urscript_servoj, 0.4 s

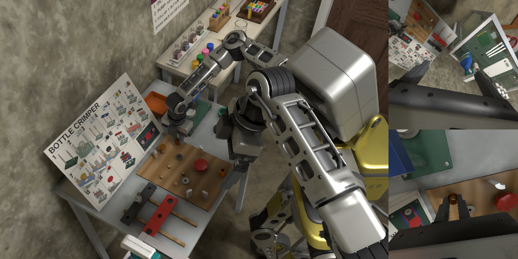R joints 77 59 -107 93 81 -62 -21, 430 -331 828, 0 0 -100, -85 53 0, 19. L joints -19 147 73 101 136 -97 64, 317 119 1349, 29 0 -96, 0 100 -1, 110. Torso joints 463. Base. Camera 386 533 1953, -1 -63 -78, -100 3 0
servoj([1.3382, 1.0300, -1.8600, 1.6154, 1.4091, -1.0879, -0.3668]) # right
rq_move(211) # right
servoj([-0.3257, 2.5615, 1.2786, 1.7635, 2.3797, -1.6902, 1.1216]) # left
rq_move(0) # left
set_torso([0.463])
set_base([0.000, 0.000, 0.0000])

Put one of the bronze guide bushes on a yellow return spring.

servoj([1.5249, 1.1434, -1.7641, 1.7645, 1.5052, -1.3418, -0.2896]) # right
rq_move(234) # right
servoj([-0.3252, 2.5626, 1.2792, 1.7600, 2.3804, -1.6925, 1.1204]) # left
set_torso([0.462])
set_base([0.000, 0.000, 0.0001])
